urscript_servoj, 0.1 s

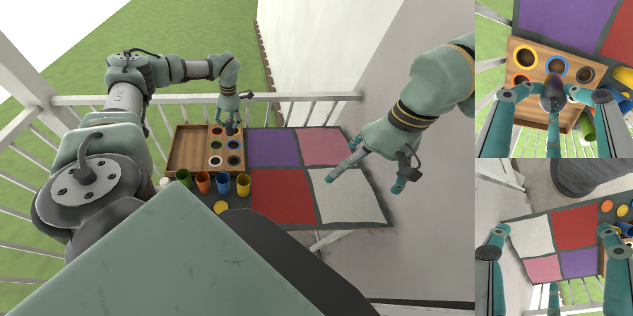R joints 97 16 -85 100 -122 118 135, 453 -12 341, 0 0 -100, 0 100 0, 142, tips 0 -82 147, 71 41 147, -71 41 147. L joints 82 63 -94 84 -121 94 -98, 498 461 178, 0 0 -100, -1 -100 0, 36, tips 0 25 146, 24 -13 146, -22 -13 146. Torso joints 453. Base. Head 41 53. Camera 79 50 702, 45 40 -80, 66 -75 0
servoj([1.6922, 0.2718, -1.4767, 1.7440, -2.1273, 2.0614, 2.3635]) # right
rq_move(0) # right
set_thumb([0.000, -0.082, 0.147]) # right
set_index([0.071, 0.041, 0.147]) # right
set_middle([-0.071, 0.041, 0.147]) # right
servoj([1.4302, 1.1018, -1.6336, 1.4577, -2.1077, 1.6413, -1.7105]) # left
rq_move(190) # left
set_thumb([0.000, 0.025, 0.146]) # left
set_index([0.024, -0.013, 0.146]) # left
set_middle([-0.022, -0.013, 0.146]) # left
set_torso([0.453])
set_base([0.000, 0.000, 0.0000])
set_head([0.7192, 0.9214])

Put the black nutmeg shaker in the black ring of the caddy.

servoj([1.4299, 1.1236, -1.6502, 1.5560, -2.1160, 1.6251, -1.7993]) # left
rq_move(217) # left
set_thumb([0.000, 0.013, 0.141]) # left
set_index([0.008, -0.003, 0.138]) # left
set_middle([-0.008, -0.004, 0.139]) # left
set_base([0.000, 0.000, -0.0003])
set_head([0.7172, 0.9200])
